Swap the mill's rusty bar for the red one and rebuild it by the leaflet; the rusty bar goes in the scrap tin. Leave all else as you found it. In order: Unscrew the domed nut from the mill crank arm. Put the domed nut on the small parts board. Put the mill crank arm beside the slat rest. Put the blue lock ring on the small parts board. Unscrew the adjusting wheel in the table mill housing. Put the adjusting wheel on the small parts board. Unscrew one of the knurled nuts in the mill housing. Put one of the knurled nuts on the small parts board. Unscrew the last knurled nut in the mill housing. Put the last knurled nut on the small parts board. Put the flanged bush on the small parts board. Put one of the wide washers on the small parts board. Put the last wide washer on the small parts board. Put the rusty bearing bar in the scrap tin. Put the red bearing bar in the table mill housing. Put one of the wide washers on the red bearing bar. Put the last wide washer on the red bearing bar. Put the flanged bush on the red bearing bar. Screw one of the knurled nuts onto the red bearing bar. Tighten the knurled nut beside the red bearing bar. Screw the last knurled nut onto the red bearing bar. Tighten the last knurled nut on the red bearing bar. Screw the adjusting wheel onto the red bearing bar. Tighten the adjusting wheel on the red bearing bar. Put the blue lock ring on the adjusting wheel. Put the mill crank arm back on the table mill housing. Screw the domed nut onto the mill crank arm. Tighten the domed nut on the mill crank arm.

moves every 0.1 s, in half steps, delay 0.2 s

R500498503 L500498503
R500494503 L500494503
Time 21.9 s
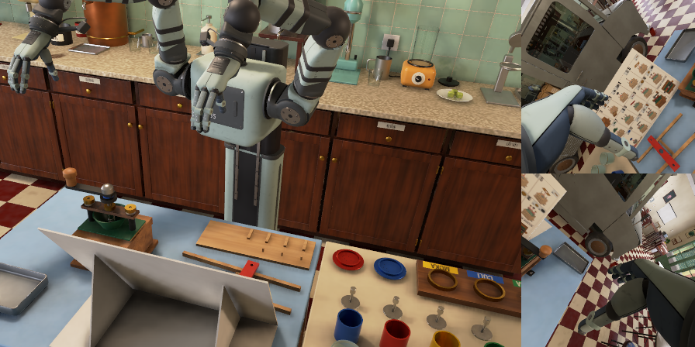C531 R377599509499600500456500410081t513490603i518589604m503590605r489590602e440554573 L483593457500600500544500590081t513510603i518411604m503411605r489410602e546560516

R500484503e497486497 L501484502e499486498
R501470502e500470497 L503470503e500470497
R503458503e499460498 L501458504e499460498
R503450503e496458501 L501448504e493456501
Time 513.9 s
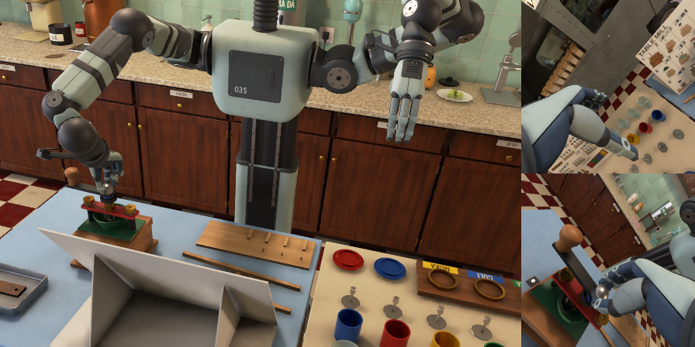C531 R422645470500600500517500598020t513523604i520555606m505556605r492534555e437563498 L567585440500600500525500597081t513510603i518411604m503411605r489410602e616551509

R500500503498542501500r500500498
R500500503498584501500r500500498
R500500503500606500500t501518494i499489496r500500498
R500500503500610500500
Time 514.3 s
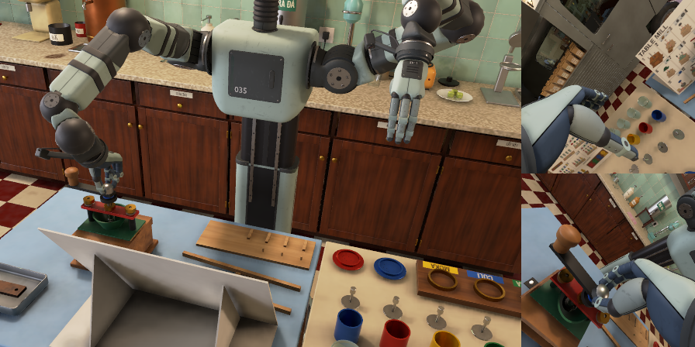C531 R422645470500600500530500595019t513524604i520554606m505555605r492534552e433563499 L568585439500600500525500597081t513510603i518411604m503411605r489410602e616551509

R501500502500610500500r500500498
R503500500500610500500
R501500502498610501500
R501500502498608501500t502519494r500501498
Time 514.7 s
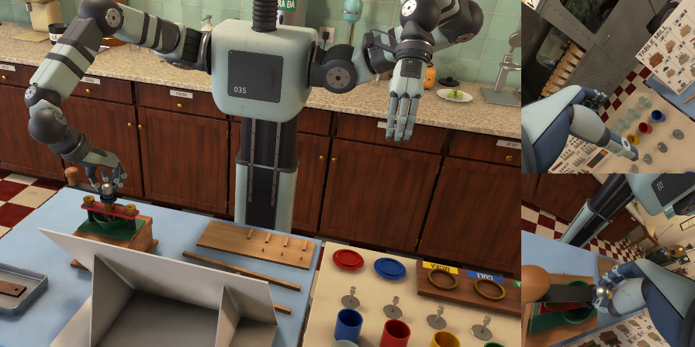C531 R422645470500600500594500533018t513523604i521553605m506555605r492534550e414556513 L567585440500600500525500597081t513510603i518411604m503411605r489410602e616551509

R501500502501608502500
R501500502501610502500
R501500502500610500500
R501500502500610500500i498492497r500501499
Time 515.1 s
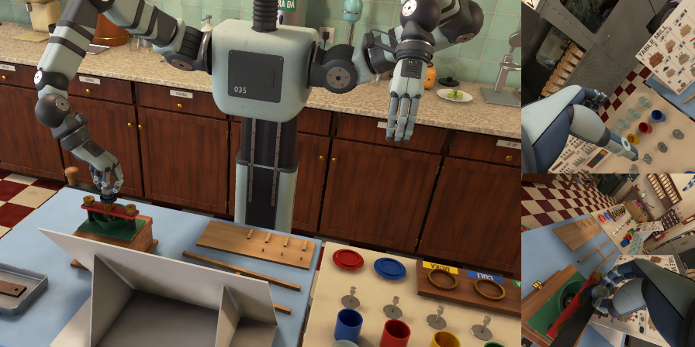C531 R422645470500600500593500462018t512523604i521553605m506555605r492535548e411548523 L567585440500600500525500597081t513510603i518411604m503411605r489410602e616551509

R501500502501610502500
R501500502500608503500
R500500503500600503500e559472480
R500500503501590502500e550484475
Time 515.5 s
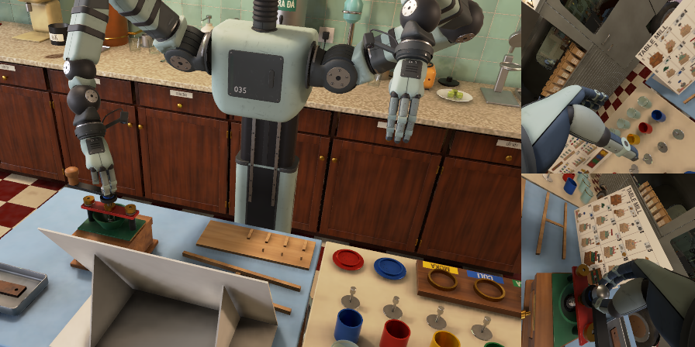C531 R422645470501600501534500406018t512523604i520553605m506555605r492536547e414539530 L567585440500600500525500597081t513510603i518411604m503411605r489410602e616551509

R500500503501584502500e562490462
R498500504501584502500
R500498503501584502500t504520494
R500498503501592502500
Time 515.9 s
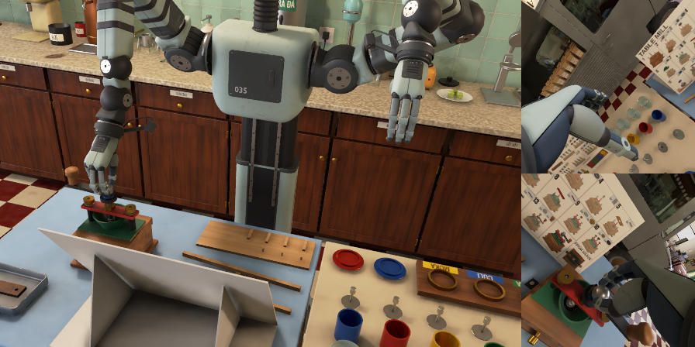C531 R422645470500600500458500409018t512523604i521553605m506555605r492536546e432534522 L567585439500600500525500597081t513510603i518411604m503411605r489410602e616551509

R498498501501604502500
R497498503501610502500
R497498503498610501500
R496498501498610501500
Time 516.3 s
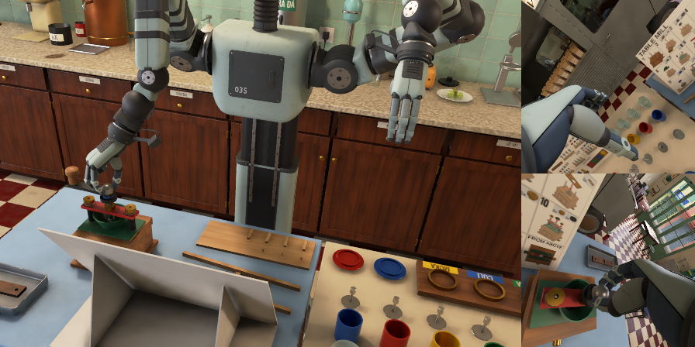C531 R422645470500600501413500451018t514523605i521554605m506555605r492536546e448536514 L568586439500600500525500597081t513510603i518411604m503411605r489410602e616551509

R496498501500610503500
R497498503500610503500
R497498503500610500500
R496498501500610500500
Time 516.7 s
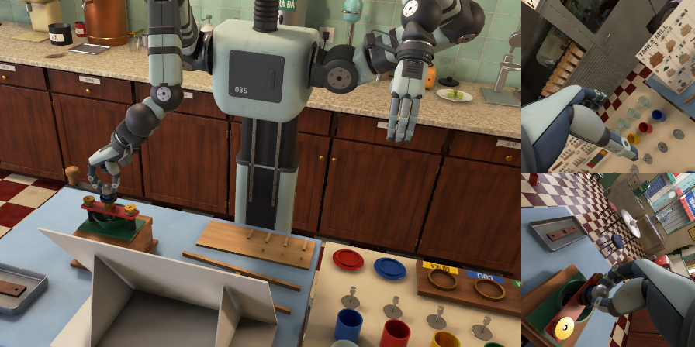C531 R423645470500600500405500531018t513523605i520553605m506555605r492536546e453545505 L568585440500600500525500597081t513510603i518411604m503411605r489410602e616551509

R497498503498610501500
R497498503498610501500
R497498503500610500500
R500498503498610501500e442544495
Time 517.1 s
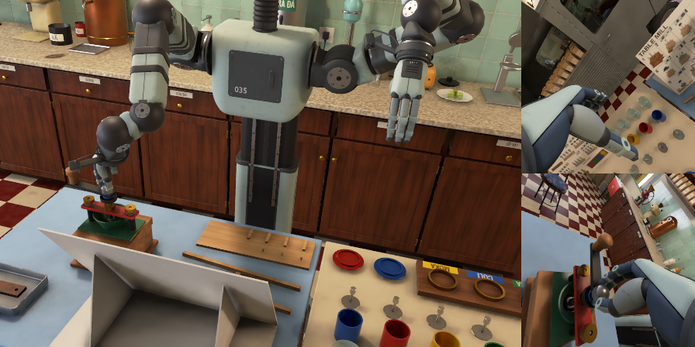C531 R423645470500600500460500592018t511523604i521553605m506556606r492536546e448557498 L567585439500600500525500597081t513510603i518411604m503411605r489410602e616551509

R500500503498608501500i498491498m499487495e417520514
R500498503499576498500
R500498503499532498500t509518494
hold
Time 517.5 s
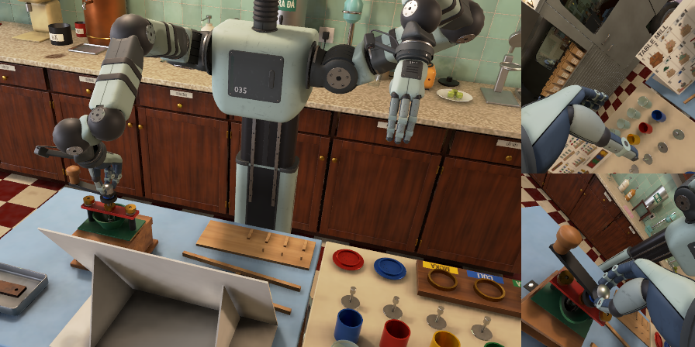C531 R422645470500600501547500588017t508525604i521553605m506557606r492536546e432566498 L567585440500600500525500597081t513510603i518411604m503411605r489410602e616551509

Rt512518493m499486494
Rt511517494i497492497m499488495
Rt505508498i498496499m500494498
Rt499500500i500499500m501500500
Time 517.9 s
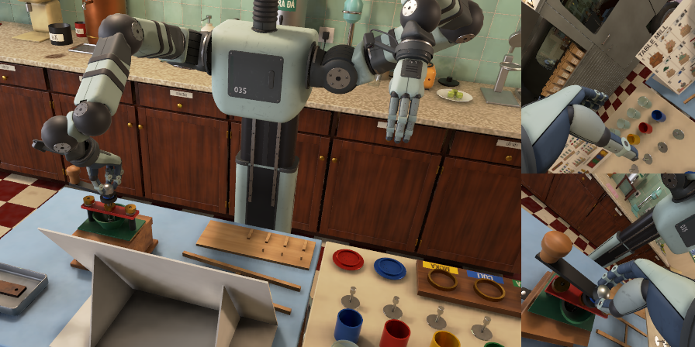C531 R422645470500600501553500585017t508525604i522553605m505556606r492536546e431566499 L567585440500600500525500597081t513510603i518411604m503411605r489410602e616551509

Rt499499500i500501500m501501500
Rm500501500
Rt500499500i499501500m500501500
Rt500498500i499501500m500502500
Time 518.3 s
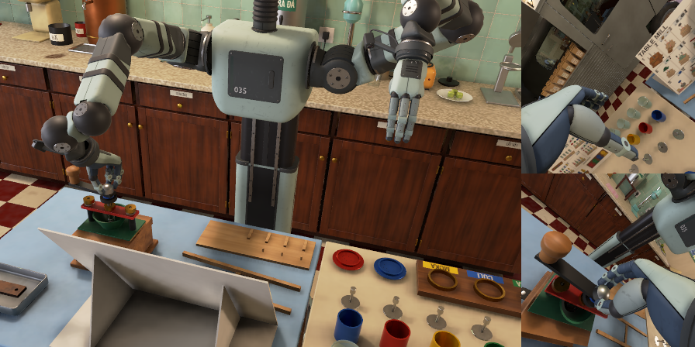C531 R422645470500600500553500585020t508523604i522554606m506558606r492536546e431566499 L567585440500600500525500597081t513510603i518411604m503411605r489410602e616551509

Rt500494500i499505499m500505499r500499501
Rt502492500i499510499m500507499r500499504
Rt504490501i498513499m500509500
Rt504490500i499512500m500510500r500499505
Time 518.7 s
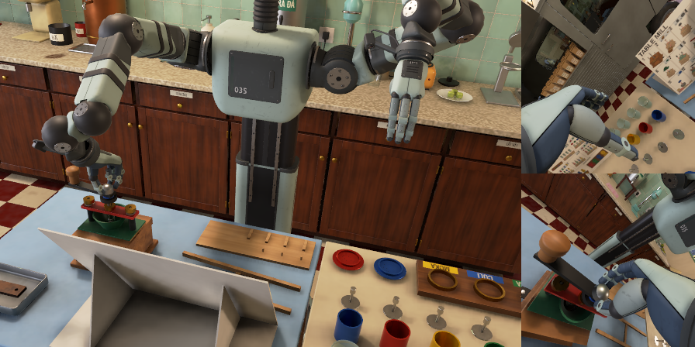C531 R423645470500600500553500585025t508521604i522557606m506560606r492536547e431566499 L567585440500600500525500597081t513510603i518411604m503411605r489410602e616551509

Ri499506500m500506500r500499505
Rr500499505
Rt501498500
hold
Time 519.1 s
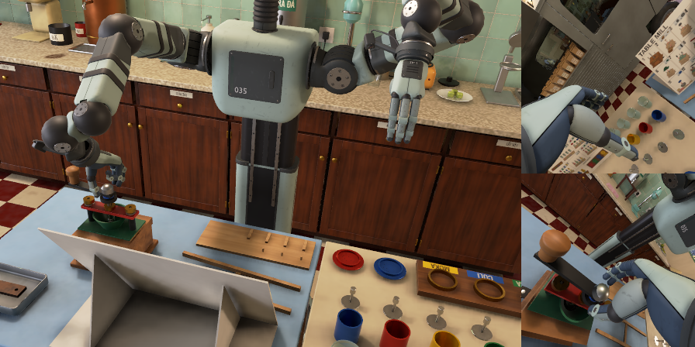C531 R422645470500600500553500585048t511510604i520571605m506571606r492534552e431566499 L567585440500600500525500597081t513510603i518411604m503411605r489410602e616551509

R498484504
R498464504
R500456503500476500500
R501456504500442500500
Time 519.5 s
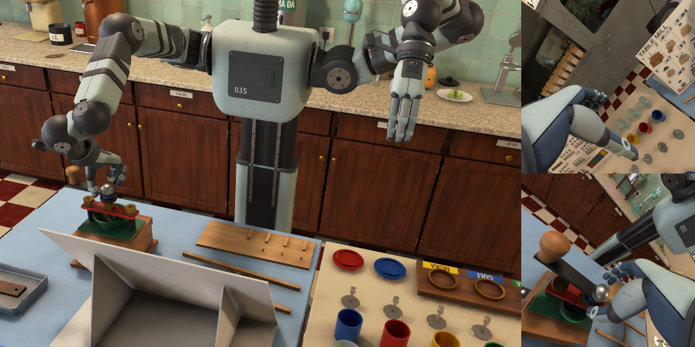C531 R422644470500600500553500585050t512508604i520571605m506571605r492534555e431565499 L567585439500600500525500597081t513510603i518411604m503411605r489410602e616551509

R501456504500416500500
R500456503502402499500
R501458504502396499500
R502460509499396498500
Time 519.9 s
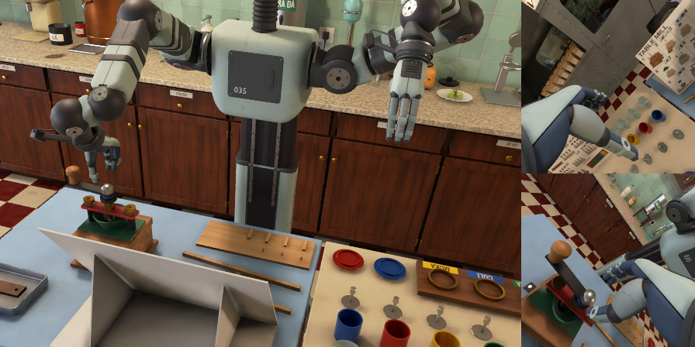C531 R422634470500600500517500599050t512508604i520571605m506571605r492534555e444556499 L567585440500600500525500597081t513510603i518411604m503411605r489410602e616551509

R505464517499396498500
R507468523499396498500
R512472526499396498500e514430570
R515474529500396500500e485432577
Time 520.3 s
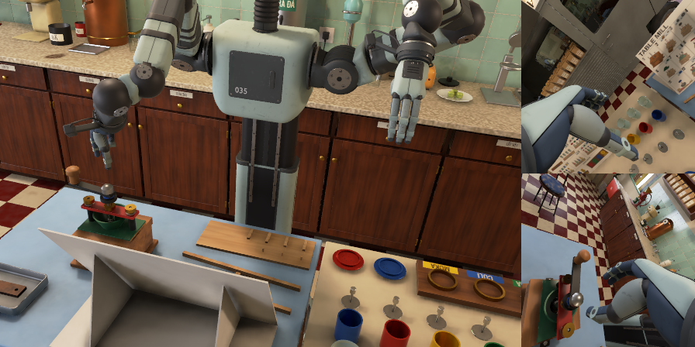C531 R424625472500600500434500575050t512508604i520571605m506571605r492534555e463538512 L567585440500600500525500597081t513510603i518411604m503411605r489410602e616551509

R515474529500396500500e484436585
R516476531502396499500
R515478529499408498500
R513480524499422498500
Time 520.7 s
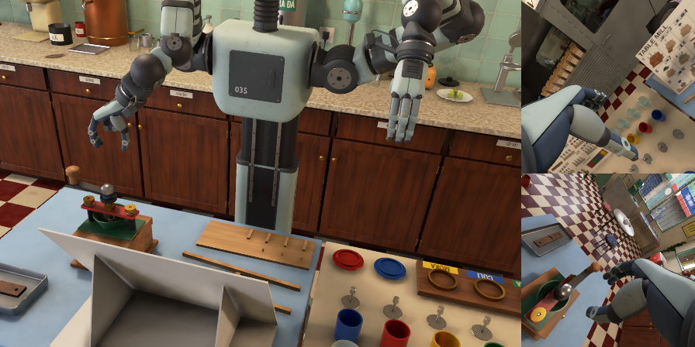C531 R426620477500600500401500515050t512508604i520571605m506571605r492534555e461527525 L567585440500600500525500597081t513510603i518411604m503411605r489410602e616551509

R510484520499430498500e435478565
R510486520502432499500e367494558
R509486519502432499500e328520555
R505486517499442498500e347538547
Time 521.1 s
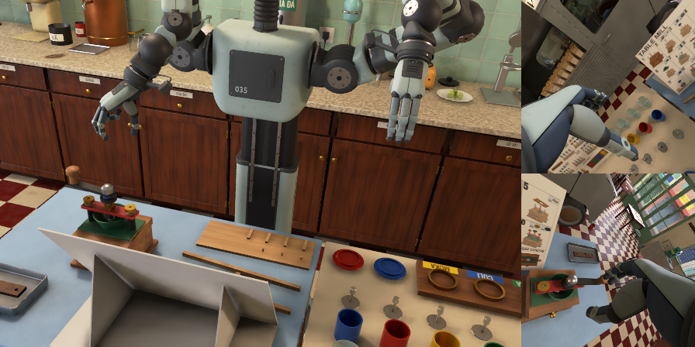C531 R430615482500600500415500448050t512508604i520571605m506571605r492534555e445519547 L568585440499600500525500597081t513510603i518411604m503411605r489410602e616551509

R503490516500458500500e394538534
R504492510500474500500e441526517
Re476512505
R504498502
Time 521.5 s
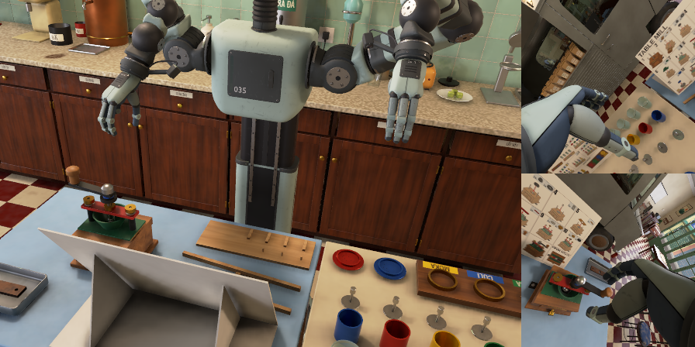C531 R431613485500600500438500421050t512508604i520571605m506571605r492534555e423525554 L567585440500600500525500597081t513510603i518411604m503411605r489410602e616551509

R501500502500500500500
hold
hold
R498500504
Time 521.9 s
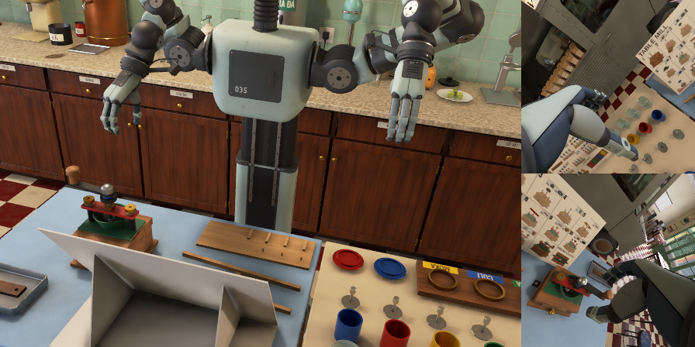C531 R432612485500600500443500418050t512508604i520571605m506571605r492534555e419526556 L568586439500600500525500597081t513510603i518411604m503411605r489410602e616551509

hold
hold
hold
hold
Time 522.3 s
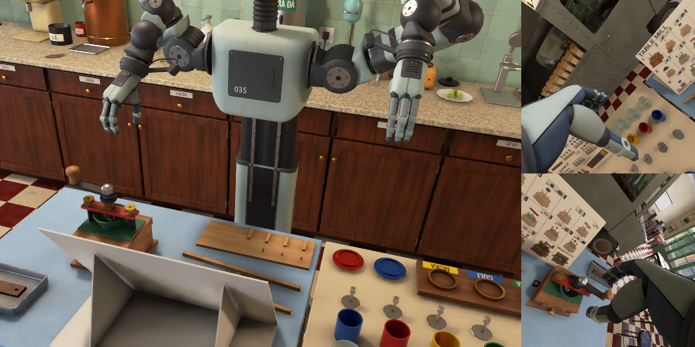C531 R431612486500600500443500418050t512508604i520571605m506571605r492534555e419526556 L567585440500600500525500597081t513510603i518411604m503411605r489410602e616551509

hold
hold
hold
hold
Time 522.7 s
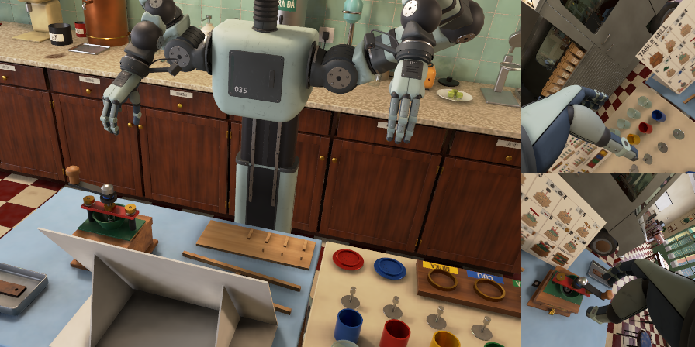C531 R432612486500600500443500418050t512508604i520571605m506571605r492534555e419526555 L567585440500600500525500597081t513510603i518411604m503411605r489410602e616551509

hold
hold
hold
hold
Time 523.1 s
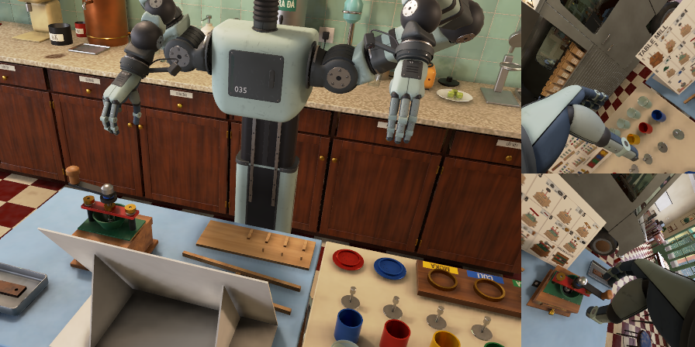C531 R432612486500600500442500418050t512508604i520571605m506571605r492534555e419526555 L567585440500600500525500597081t513510603i518411604m503411605r489410602e616551509

done
